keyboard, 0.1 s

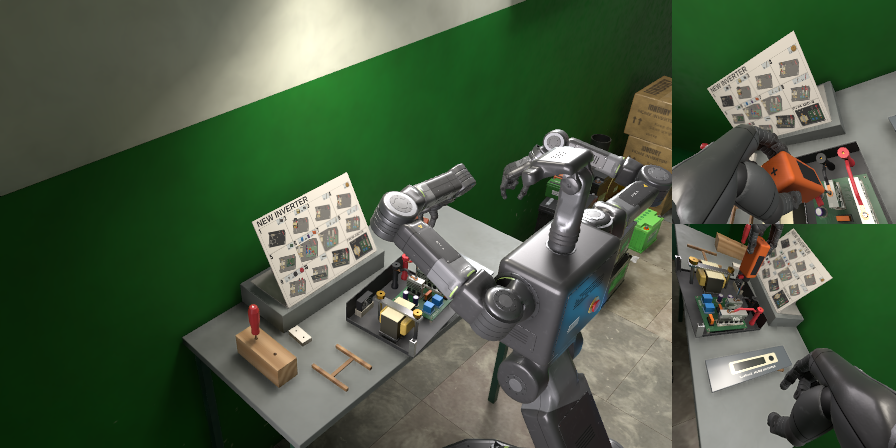R 573 1104 1729, 0 100 0, -100 0 6, 19, tips 15 23 124, 15 71 125, 6 43 74, -10 40 66, -22 39 59. L 246 1087 1526, 2 100 1, 94 -2 -35, 35, tips 15 -21 124, 24 -71 125, 6 -71 125, -10 -42 56, -22 -42 50. Base. Camera 1375, 0 57 82, 100 1 0

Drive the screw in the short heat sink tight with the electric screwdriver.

R> x1 L> f1 s1 x15
